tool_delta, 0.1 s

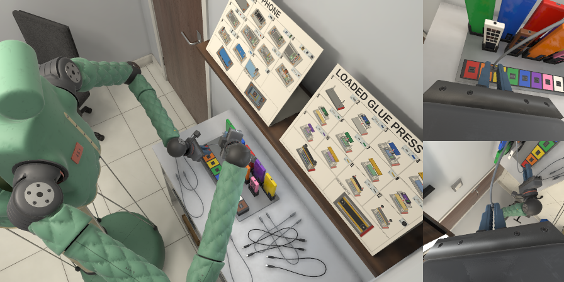R 27 1172 776, -16 59 79, -34 72 -61, 6. L -61 1502 909, 63 70 33, 47 0 -88, 15. Base. Camera 1625, -2 84 54, 100 3 0

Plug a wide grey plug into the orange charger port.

R524513523496499457494 L483486523503499498485 B500500500
